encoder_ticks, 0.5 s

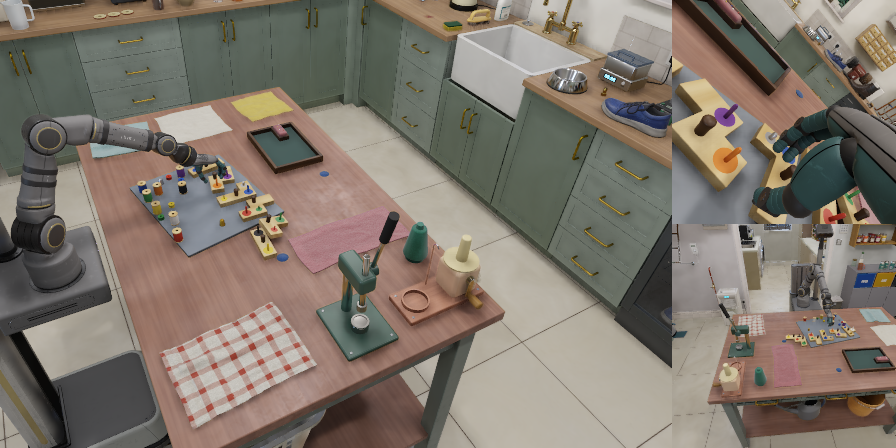R joints -47 20 -36 104 -5 15 23, 570 116 86, 15 1 -99, 99 -4 15, 37, tips 13 15 104, 20 64 105, 5 64 105. Torso joints 522. Base. Camera 222 -1269 1084, 39 65 -65, 87 -48 4
1513,2271,1633,3235,1996,2224,2315,37,13,15,104,20,64,105,5,64,105,522,0,0,2048

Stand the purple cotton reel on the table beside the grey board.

1162,2297,1455,3272,1864,2211,2542,37,12,15,104,19,64,105,5,65,105,522,0,0,2048
